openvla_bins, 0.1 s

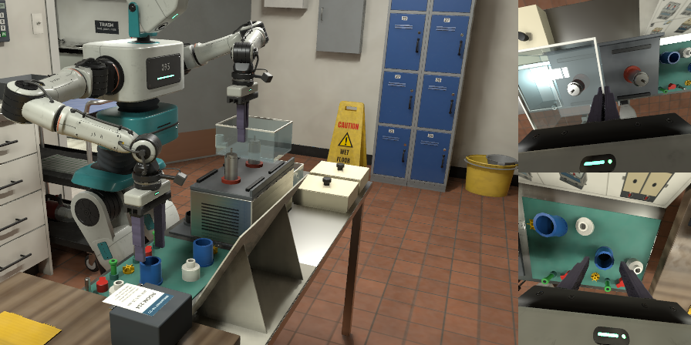R -269 189 1274, -3 95 31, -39 28 -88, 73. L -52 -109 1607, -2 95 32, -39 28 -88, 3. Base. Camera 687, 3 -95 -32

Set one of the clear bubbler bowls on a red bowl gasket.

128 128 128 128 128 128 145 128 135 130 128 128 128 0 128 128 128
